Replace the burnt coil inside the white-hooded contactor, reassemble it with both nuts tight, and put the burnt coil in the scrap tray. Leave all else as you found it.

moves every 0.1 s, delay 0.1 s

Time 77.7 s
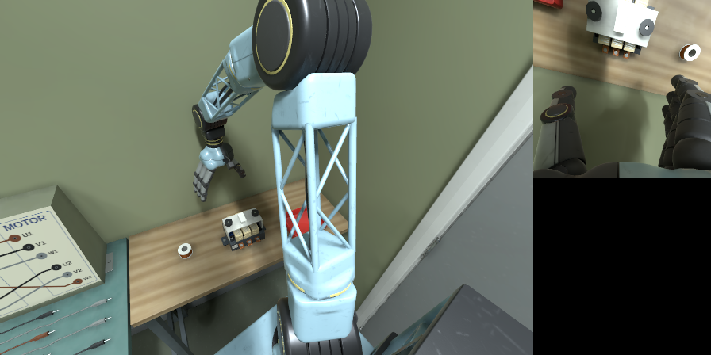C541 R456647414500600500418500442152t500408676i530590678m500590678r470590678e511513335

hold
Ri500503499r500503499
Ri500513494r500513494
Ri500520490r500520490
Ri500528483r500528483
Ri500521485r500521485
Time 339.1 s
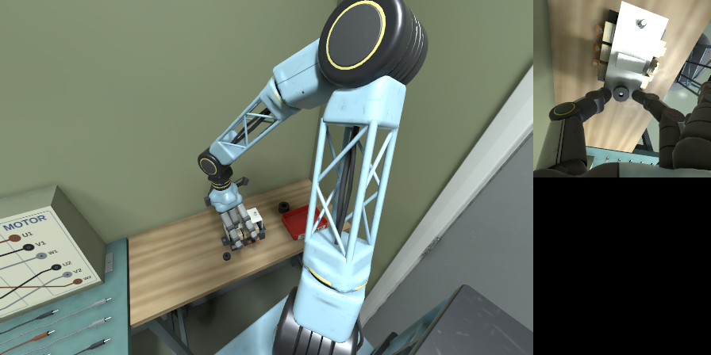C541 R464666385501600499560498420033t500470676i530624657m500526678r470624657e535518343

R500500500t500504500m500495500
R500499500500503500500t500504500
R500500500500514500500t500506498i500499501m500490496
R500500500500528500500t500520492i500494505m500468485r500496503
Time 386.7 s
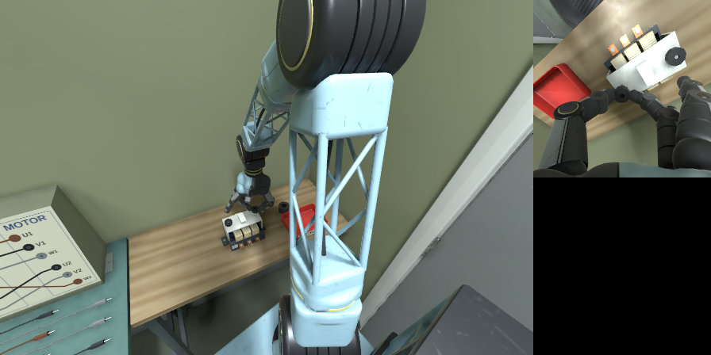C541 R488663396499600500402500522021t500477674i530598675m500521677r470595676e517509323

R500507500
R500508500
R500507500
R500505500500501500500
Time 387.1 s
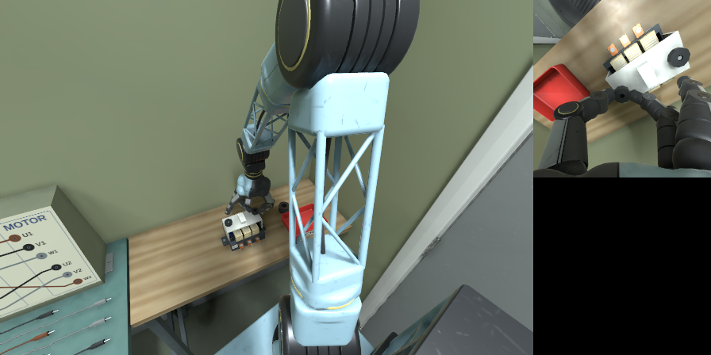C541 R488666396499600500402499522021t500477674i530598675m500521677r470595676e517509326

R500503500500510500500
R500501500500520500500
R500500500500533500500
R500500500500542500500
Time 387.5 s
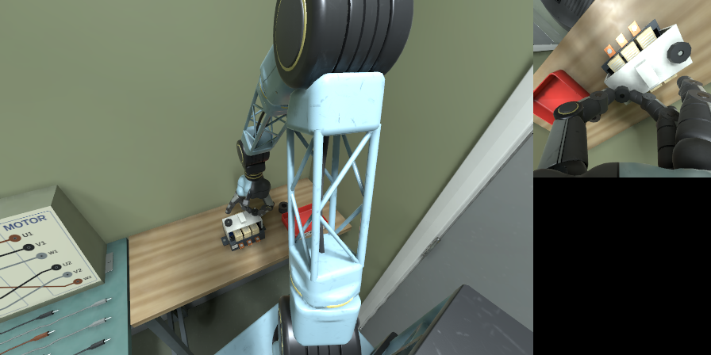C541 R488667396499600500406499534021t500477674i530598675m500521677r470595676e516510327

R500500500500547500500
R500501500500548500500
R500501500500548500500e494500499
R500500500500548500500
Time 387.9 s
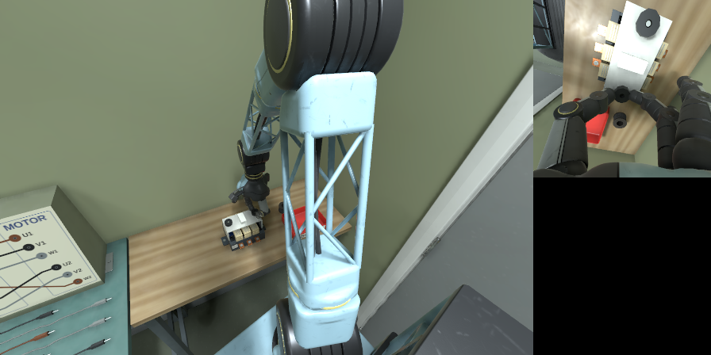C541 R488667396499600500444499583021t500477674i530598675m500521677r470595676e513509325

R500500500499548500500
R500501500499548500500
R500501500500548500500
R500500500500548500500
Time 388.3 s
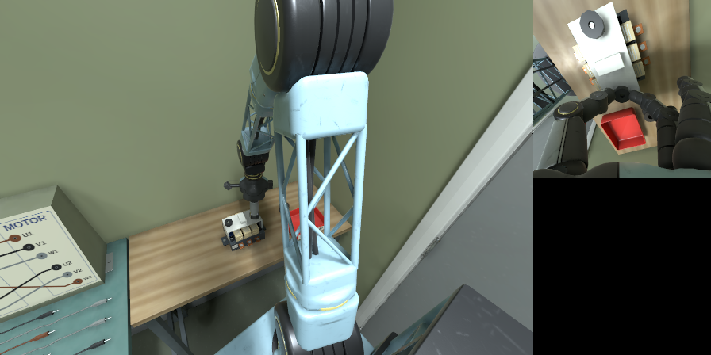C541 R488667396500600500507500600021t500477674i530598675m500521677r470595676e510509324

R500500500500548500500
R500501500500548500500
R500500500500548500500
R500500500500548501500
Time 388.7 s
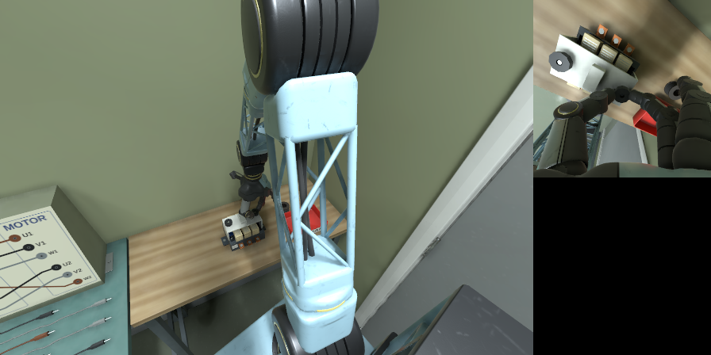C541 R488667396501600501568499574021t500477675i530598675m500521677r470595676e506509323

R500501500500548501500
R500500500500548501500
R500500501500548500500
R500500501500548500500
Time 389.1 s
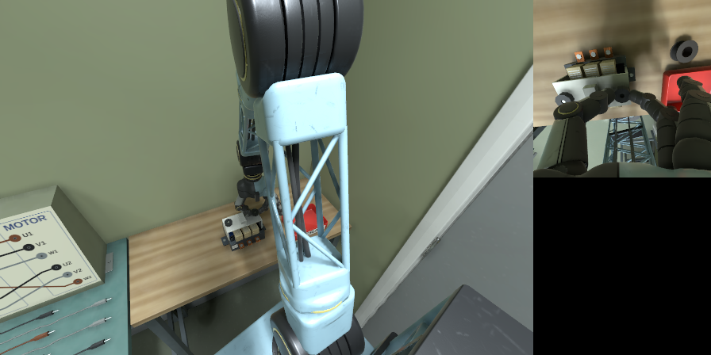C541 R488667396501600501599499515021t500477675i530598675m500521677r470595676e503509322

R500500500500548501500e494501500
R500500500500548501500
R501500501500548501500
R500501501500545500500
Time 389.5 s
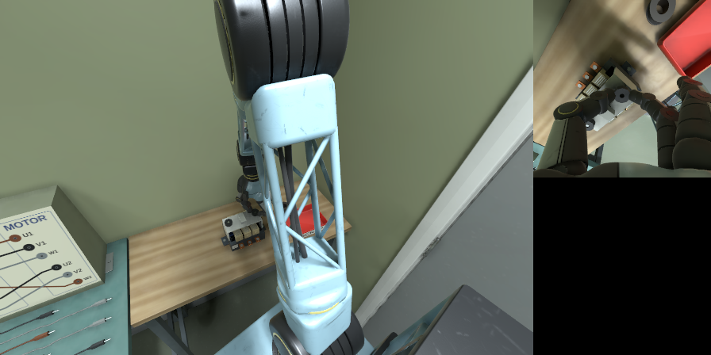C541 R488667396501600500587499450021t500477675i530598675m500521677r470595676e499510322

R500500500500540500500t500527488i500499500
R501500500500531500500
R501500500501520500500
R500500501501511500500i500497501m500457476
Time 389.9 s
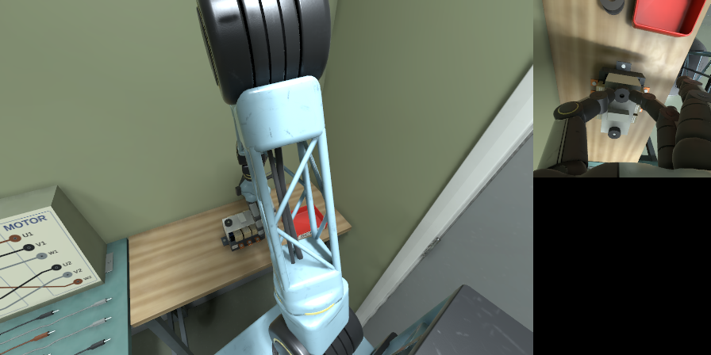C541 R488667396501600499547499412021t500477675i530597675m500521677r470595676e496510321

hold
hold
hold
Rt500515494m500475489
R501500500500499501500t500501500i500501500m500497500
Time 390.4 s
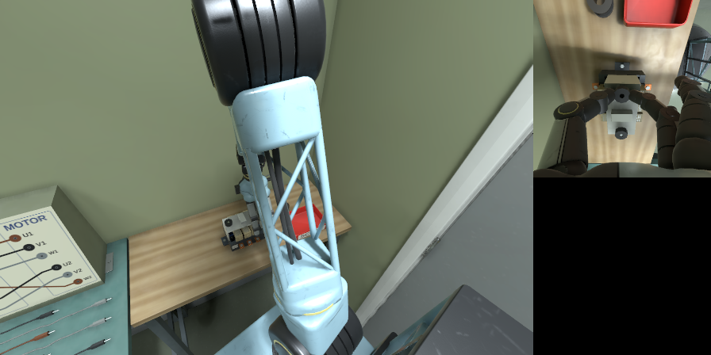C541 R488667396501600500538499407021t500477675i530595676m500521677r470595676e495510321

Rt500499500m500500501
R500501500500498500500m500501500
R500501501500494500500t500500499i500499500
R500500500500488500500t500500499i500499500m500500499
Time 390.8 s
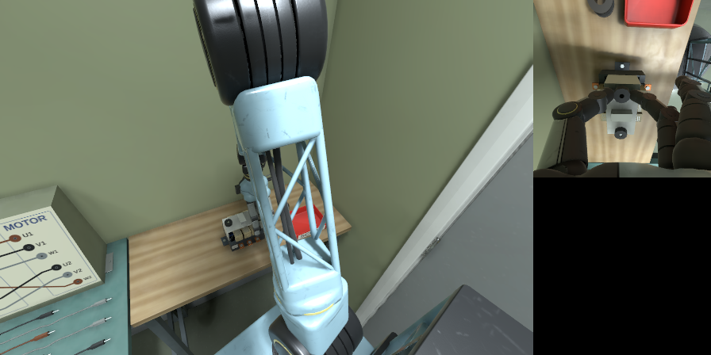C541 R488667396501600499540499408025t500474675i530596676m500523678r470595676e495510321

R501499500500474500500t500496500m500503500
R500499500500460500500t500494501i500515492m500506500r500514493
R499499500500453500500t500493501i500517491r500520489
R500498500500452500500t500496501i500517490r500520488
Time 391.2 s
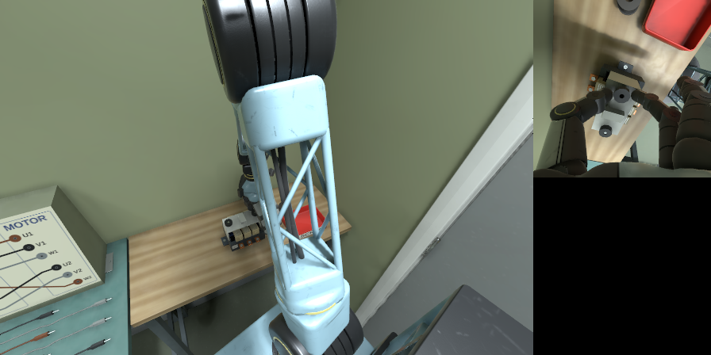C541 R488667396501600500573499432033t500471675i530602673m500527678r470602673e497510321

R500497499500452500500t500499500i500516489r500516489
R500498500500451500500i500513490r500511491
R500498500500452500500r500507494
R500499500500453500500i500504497
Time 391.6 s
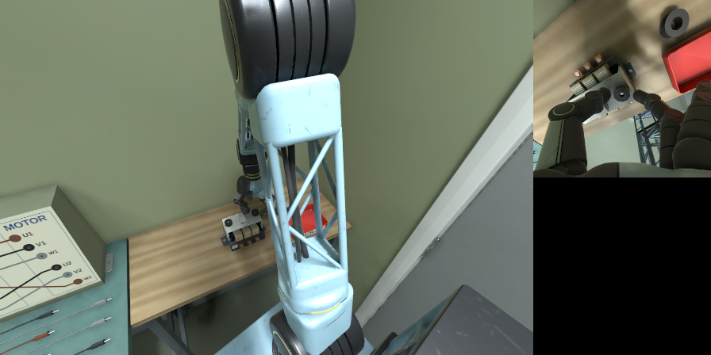C541 R488666396501600500600499492038t500468676i530622660m500529678r470622660e501509322

R500499500500454500500i500504496r500502498
R500500500500454500500i500503497
R500500500500454500500
R500500499500454500500
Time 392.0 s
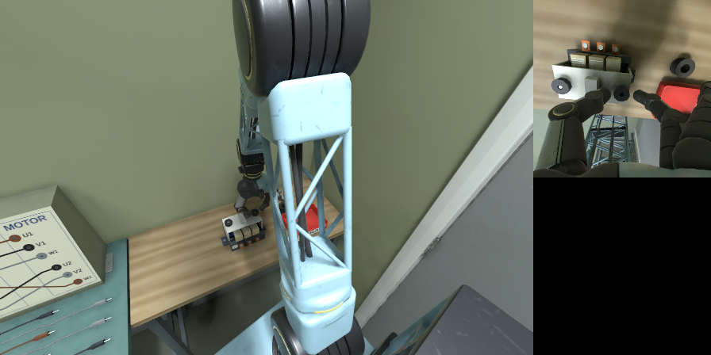C541 R488666396500600500584499554038t500468675i530624657m500530678r470624657e505509322

R500500500500454500500
R500501500500454500500
R500501500500454500500
R500502500500454500500
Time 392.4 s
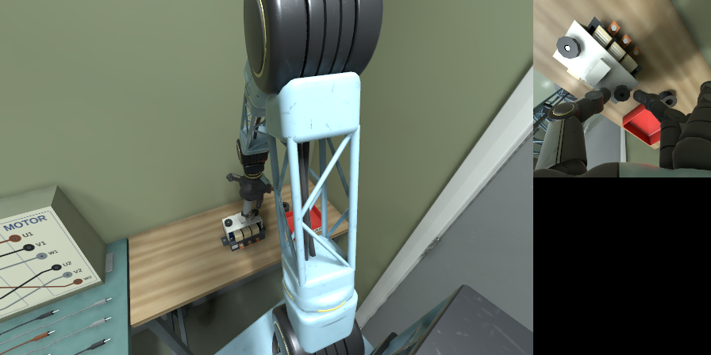C541 R488666396500600500534500594038t500468675i530624657m500530678r470624657e508509323

R501501500500454500500
R500501500500455500500
R500500500500455500500
R500500500500454500500e511501503
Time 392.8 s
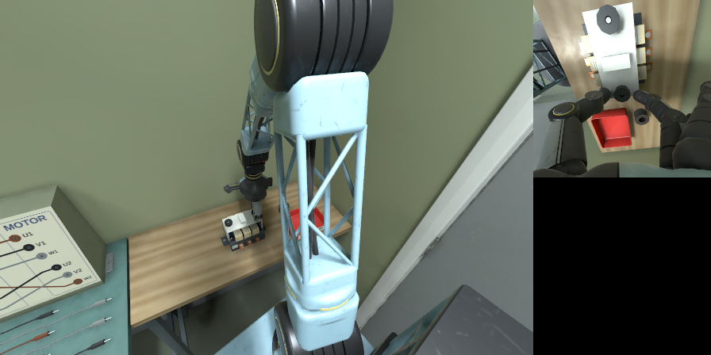C541 R488667396500600500471500596038t500468675i530624657m500530678r470624657e510509324

R500500500500457500500
R501500500500463500500
R500499500500472500500
R500500500500482500500
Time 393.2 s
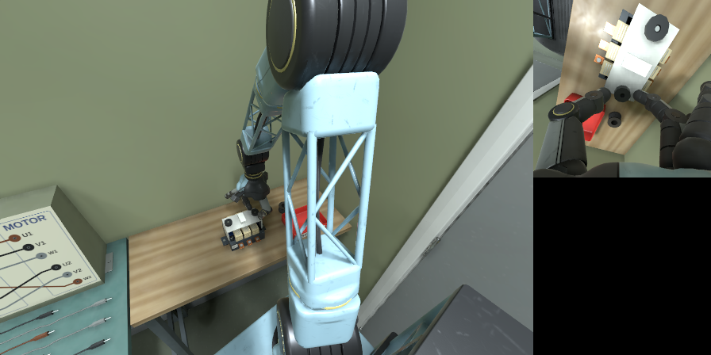C541 R488666396499600500424500565038t500468675i530624657m500530678r470624657e514509325

R500500500500491500500
R500500500
R500500500500499500500
hold
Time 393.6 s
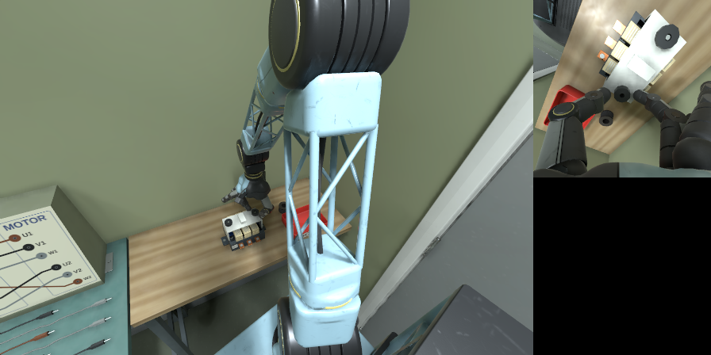C541 R488666396500600500417500555038t500468675i530624657m500530678r470624657e515509326

R500500500
Rt500501500m500499500
R500499500501501501500t500504500m500496500
Rm500492500
Rt500504500m500496500
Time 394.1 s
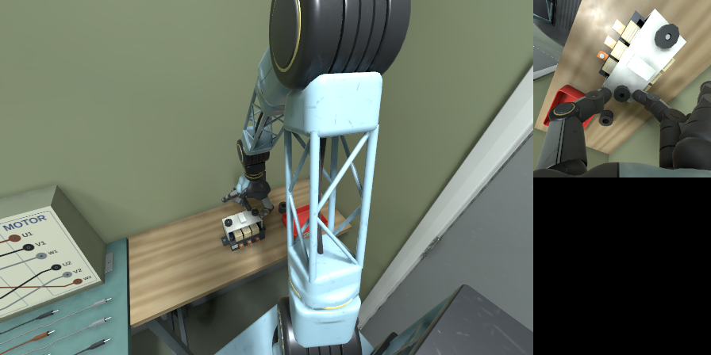C541 R488666396499600501417499556034t500470675i530624657m500527678r470624657e515509325

Rt500504500m500496500
R500500500500501500500t500504500m500501500
R500500500500504500500t500504500
R500500500500516500500t500507498i500499501m500487496r500498502
